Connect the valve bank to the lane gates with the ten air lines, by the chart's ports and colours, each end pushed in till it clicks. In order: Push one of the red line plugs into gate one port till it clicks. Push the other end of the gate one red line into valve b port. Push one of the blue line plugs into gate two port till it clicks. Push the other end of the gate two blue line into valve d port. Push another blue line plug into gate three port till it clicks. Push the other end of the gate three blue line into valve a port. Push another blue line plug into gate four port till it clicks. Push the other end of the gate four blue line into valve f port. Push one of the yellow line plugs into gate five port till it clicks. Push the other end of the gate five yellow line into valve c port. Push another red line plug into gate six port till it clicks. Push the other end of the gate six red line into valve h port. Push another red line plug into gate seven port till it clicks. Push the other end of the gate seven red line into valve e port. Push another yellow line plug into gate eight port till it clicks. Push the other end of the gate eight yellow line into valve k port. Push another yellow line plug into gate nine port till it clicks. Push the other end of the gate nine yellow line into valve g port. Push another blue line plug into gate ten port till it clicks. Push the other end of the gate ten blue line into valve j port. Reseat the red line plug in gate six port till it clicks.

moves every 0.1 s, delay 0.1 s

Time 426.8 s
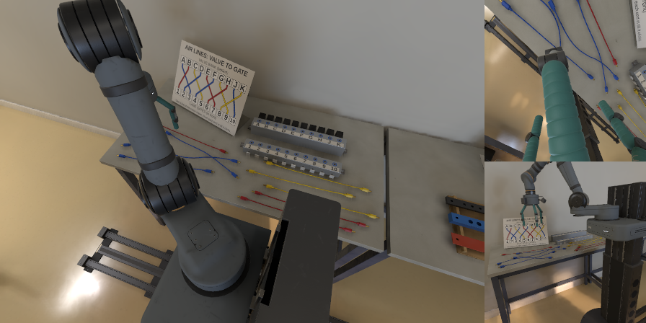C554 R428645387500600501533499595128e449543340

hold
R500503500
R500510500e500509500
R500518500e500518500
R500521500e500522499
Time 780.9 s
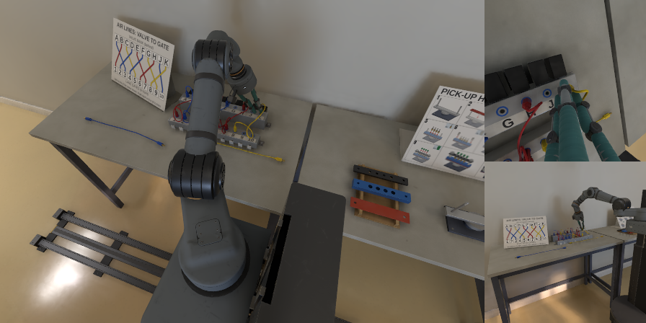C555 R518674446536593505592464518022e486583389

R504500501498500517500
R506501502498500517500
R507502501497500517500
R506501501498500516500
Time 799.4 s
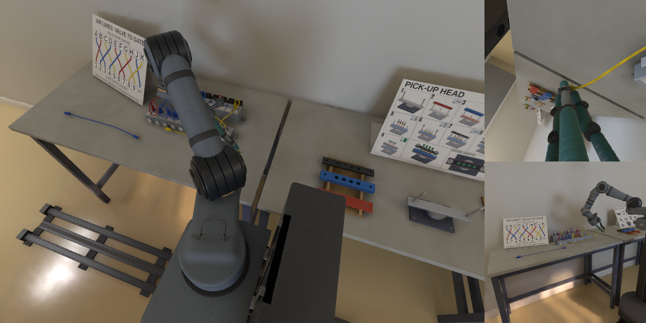C555 R489673389566571476449566556018e455572376

R471496476513514500500e490487481
R471496477513514500500e490489481
R472495476512513500500e489490481
R472495475512513499500
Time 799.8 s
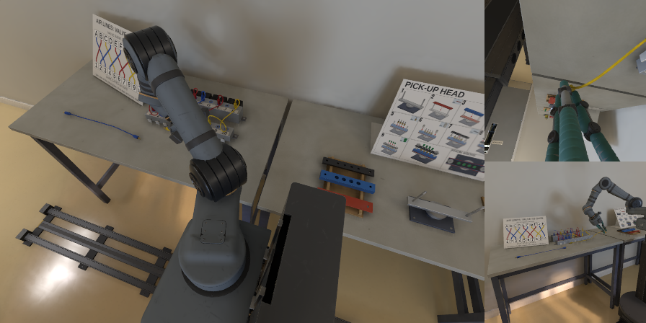C555 R476671379562575479463552577018e449567367

R474496474512513499500
R476496472513513500500
R479496470513513500500
R483496468512513499500
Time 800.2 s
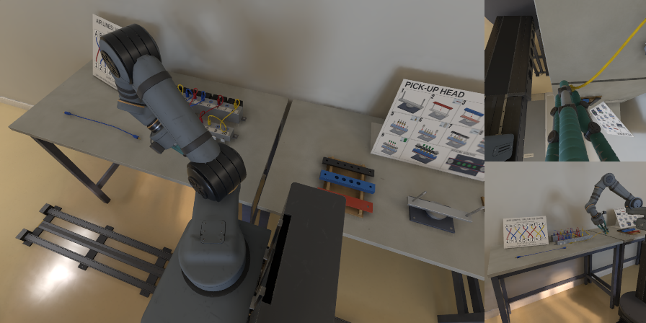C555 R465669367559579483480535591018e444561357

R489497466512513499500
R496498465513513500500
R506499465513513500500
R514499469512513499500
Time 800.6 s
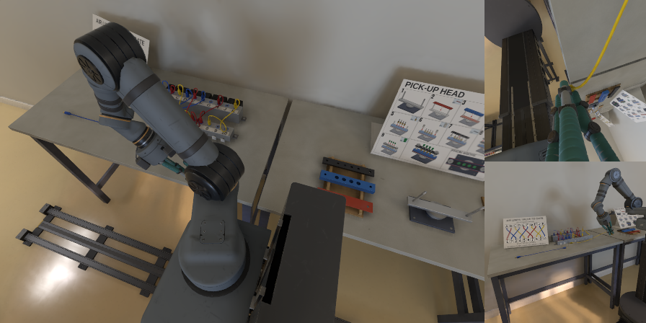C555 R461668352557581488499516599018e443556345

R519499484512513499500
R520498500512514500500
R515498518512514500500
R508498531513513499500
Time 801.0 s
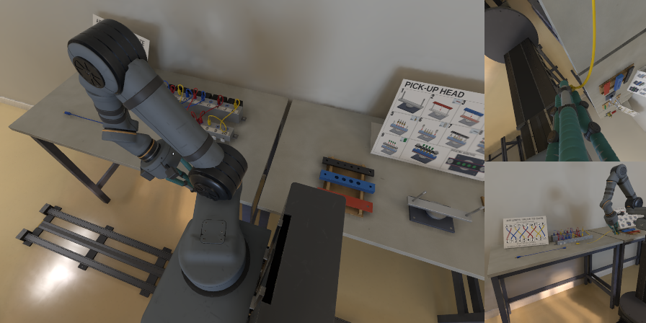C554 R469667347555583492519497598018e449553343

R503499536513512498500
R500499538514512498500
R500499538514512499500
R500499537514512499500
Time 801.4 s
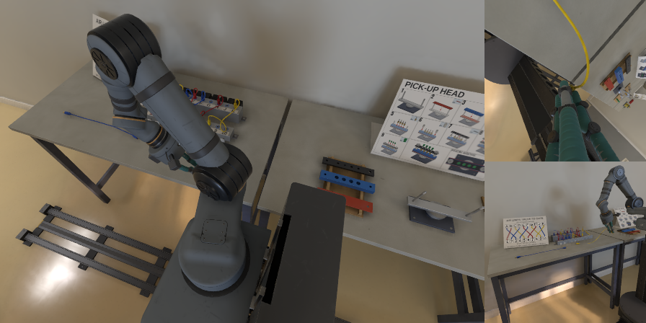C555 R470667362556583497538478590018e452554350

R500499538515512499500
R499499538515511499500
R499499538514511499500e501510513
R499499538514512498500e501511513
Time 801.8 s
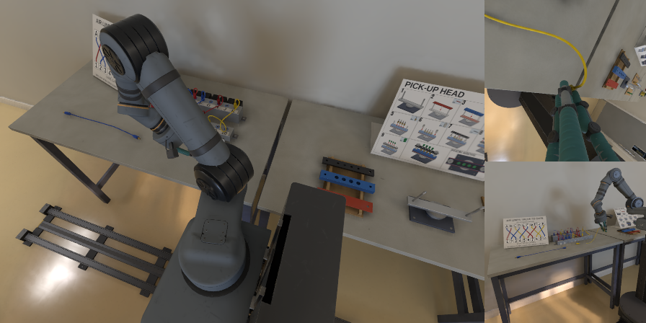C554 R470666379556582503554460574018e453558356

R500499538514512499500
R500499537514512499500
R499498537514512499500
R499499537514512499500
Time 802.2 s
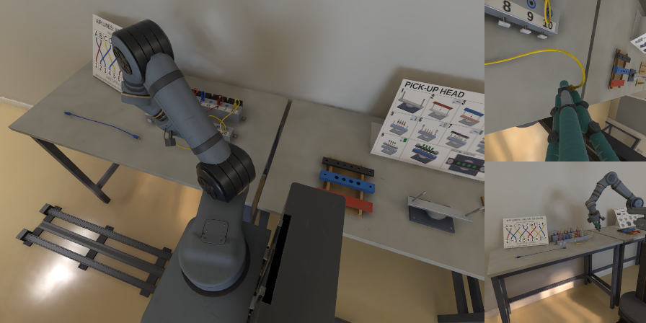C555 R470666395559580508566446553018e452563362

R499500538514512499500
R500500539514511499500
R500501542513511499500
R500504545512510499500
